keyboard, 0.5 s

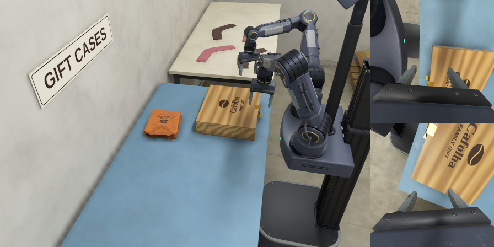R 319 913 1644, -2 99 -10, -96 -5 -26, 80. L 325 901 1310, -5 100 1, -97 -5 25, 80. Base. Camera 1113, -3 61 79, 100 5 0

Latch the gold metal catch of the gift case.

esc
